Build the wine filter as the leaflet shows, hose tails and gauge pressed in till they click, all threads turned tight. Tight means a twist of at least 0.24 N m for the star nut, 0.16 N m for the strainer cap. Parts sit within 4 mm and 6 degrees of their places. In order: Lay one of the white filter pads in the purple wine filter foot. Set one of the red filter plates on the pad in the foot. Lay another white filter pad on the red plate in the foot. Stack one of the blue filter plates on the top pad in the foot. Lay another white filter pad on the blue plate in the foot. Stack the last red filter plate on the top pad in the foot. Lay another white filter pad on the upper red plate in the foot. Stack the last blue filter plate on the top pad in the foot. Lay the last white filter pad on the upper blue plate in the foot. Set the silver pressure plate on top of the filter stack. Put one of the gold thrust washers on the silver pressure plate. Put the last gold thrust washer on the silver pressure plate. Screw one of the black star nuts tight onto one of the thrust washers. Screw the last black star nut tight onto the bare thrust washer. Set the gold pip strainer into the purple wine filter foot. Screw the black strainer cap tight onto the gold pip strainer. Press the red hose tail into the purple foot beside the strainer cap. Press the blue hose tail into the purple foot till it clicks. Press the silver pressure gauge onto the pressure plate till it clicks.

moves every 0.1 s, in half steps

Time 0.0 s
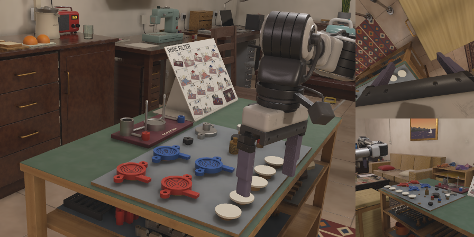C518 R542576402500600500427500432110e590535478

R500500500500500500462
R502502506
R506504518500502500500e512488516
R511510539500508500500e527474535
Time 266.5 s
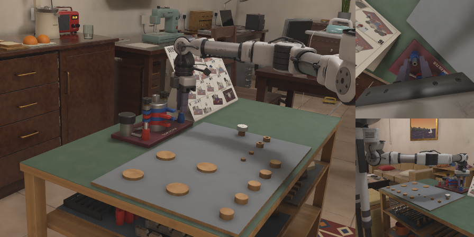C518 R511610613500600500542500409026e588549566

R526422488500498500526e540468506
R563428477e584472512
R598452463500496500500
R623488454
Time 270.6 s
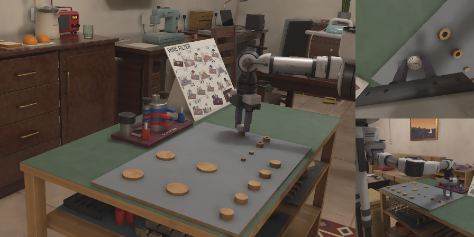C518 R563618592500600500550500413036e647555559

R482450501
R464434501
R433426502
R402432500
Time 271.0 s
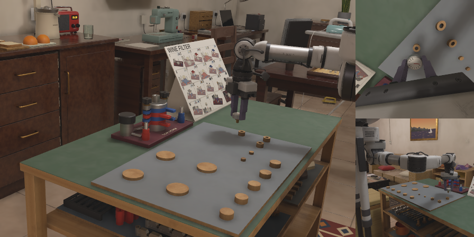C518 R556606593500600500549500413036e642549562

R382444500
R375454499
R373458500
R371458501
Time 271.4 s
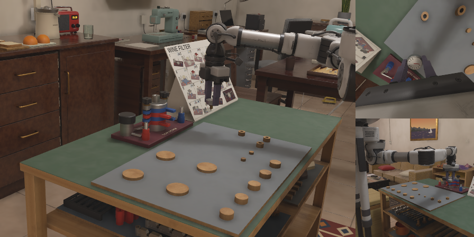C518 R532596593501600499550499413036e619543568

R371458501
R371460501
R374460502503500501500
R376462501
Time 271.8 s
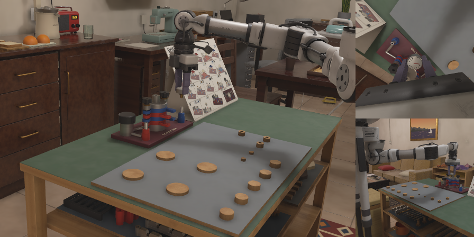C518 R506588593501600499550499413036e592538567

R386466500
R405478501
R437498502
R470514503
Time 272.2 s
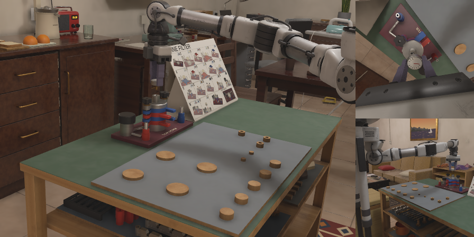C518 R487583592501600500550499413036e570535559

R491518505
R499512503
R500506500
hold
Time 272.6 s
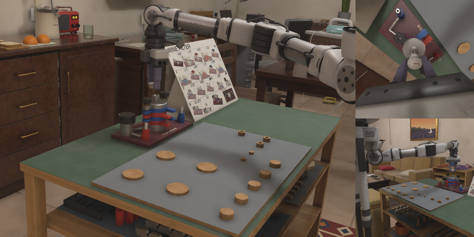C518 R486586593501600500550500413036e569536559

R501502502
hold
hold
hold
R506502503
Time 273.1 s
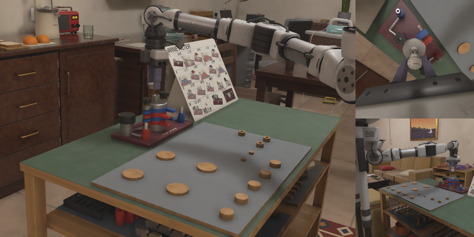C518 R486586593501600500550500413036e569536559

R510506506499498503500
R514512509
R510514506
R505514502
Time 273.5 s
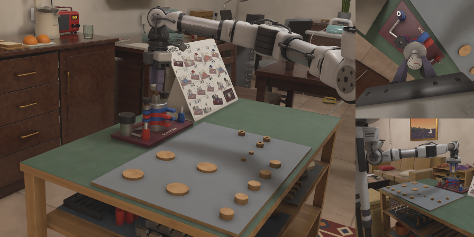C518 R488588594499600500550500414036e572537560

R501512502
R501508502
hold
hold
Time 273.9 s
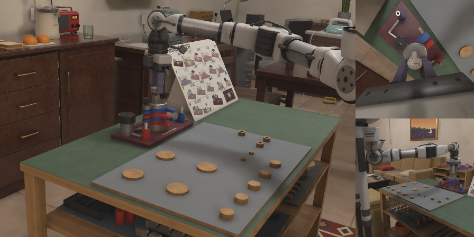C518 R488590594499600500550500414036e573538561

hold
R500506500
R500512500
R500518500
R500520500
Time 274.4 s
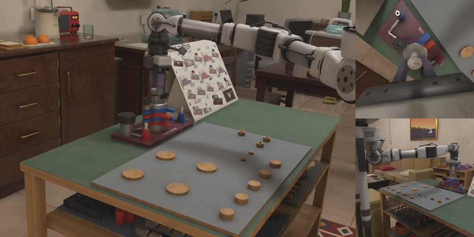C518 R488591594499600500550500414036e573539561

R500526500
R500532500
hold
R501530502
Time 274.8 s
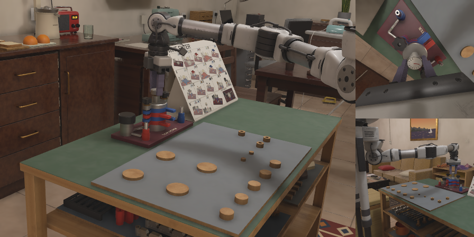C518 R488591594499600500550501414036e573539561

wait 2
R501514502
R501498502
R501496502
hold
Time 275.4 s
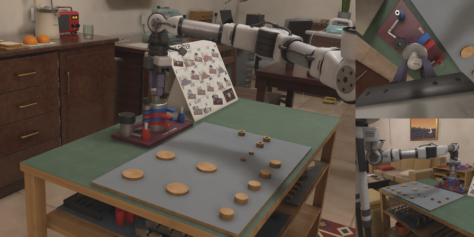C518 R488591594499600500550501414036e573539561

hold
hold
R501500502499500498511
hold
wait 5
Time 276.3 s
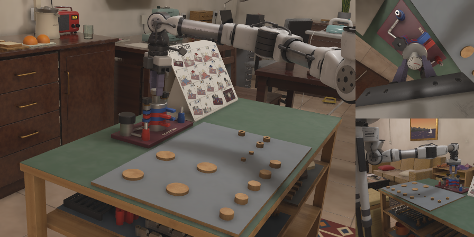C518 R488591594499600500550501414037e573539561

hold
hold
hold
hold
hold
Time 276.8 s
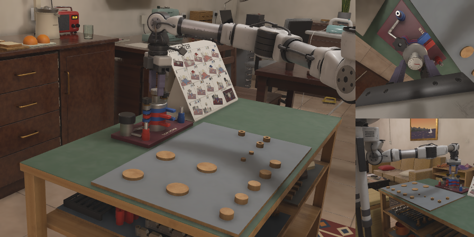C518 R488591594500600500550500414047e572539561

R500490500
R500476500
R501452497
R505434493500500500532
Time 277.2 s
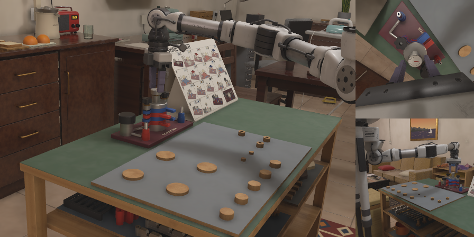C518 R488587594500600500550500414047e572537560

R519420481e521468505
R533418469
R544430460
R545448457
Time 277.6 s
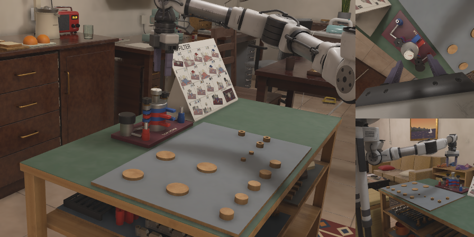C518 R494571589499600500550500414071e579530562

R537468467
R523480479e525480505
R510492490e512482501
Re504492500
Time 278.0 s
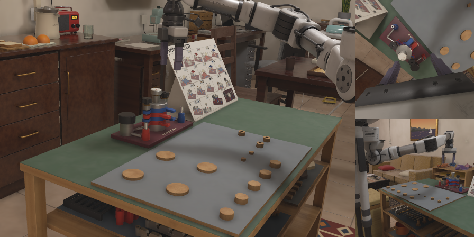C518 R499566584500600500550500414079e586526563

hold
hold
hold
hold
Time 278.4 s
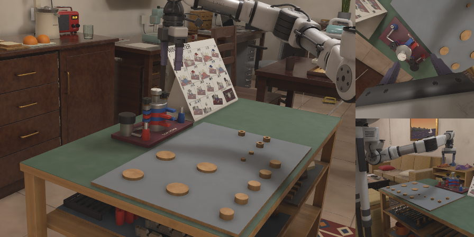C518 R499566584500600500550500414079e586526563

hold
hold
hold
hold
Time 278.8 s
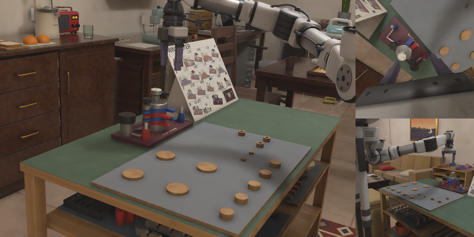C518 R499566584500600500550500414079e586526563

hold
hold
hold
hold
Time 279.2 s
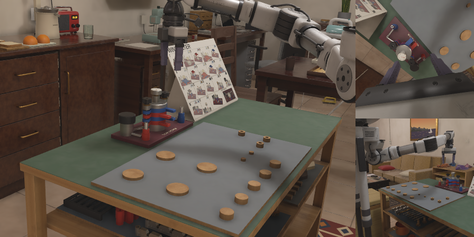C518 R499567584500600500550500414079e586526563

done
